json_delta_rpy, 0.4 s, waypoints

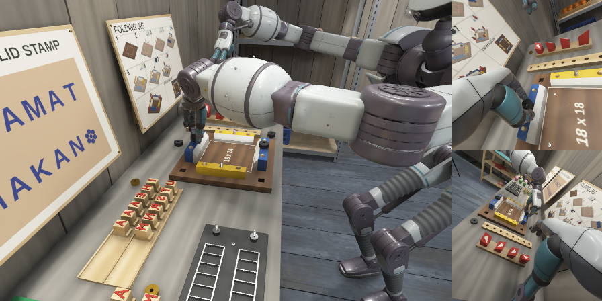R 716 -461 210, 0 1 -100, 49 87 1, 119, tips 22 -35 139, 30 150 140, 6 151 141. L 869 -100 84, 0 -1 -100, -28 96 -1, 13, tips 24 -37 153, 23 -84 154, 9 -56 78. Camera 893 695 479, -14 -86 -50, -99 15 1

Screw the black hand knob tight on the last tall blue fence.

{"right": {"position": {"x": 0.3, "y": -0.3, "z": -0.3}, "rotation": {"roll": -0.2, "pitch": 0.2, "yaw": -0.1}, "thumb": {"thumb_x": -0.1, "thumb_y": -0.2, "thumb_z": -0.2}, "index": {"index_x": 0.0, "index_y": -0.5, "index_z": -0.2}, "middle": {"middle_x": 0.0, "middle_y": 0.0, "middle_z": 0.1}}, "left": {"position": {"x": -0.8, "y": -0.8, "z": 0.8}, "rotation": {"roll": 0.1, "pitch": 0.1, "yaw": -0.4}, "grip": 0.12, "thumb": {"thumb_x": -0.1, "thumb_y": 1.6, "thumb_z": 0.1}, "index": {"index_x": 0.0, "index_y": -1.0, "index_z": 0.0}, "middle": {"middle_x": 0.0, "middle_y": 0.0, "middle_z": -0.1}}}
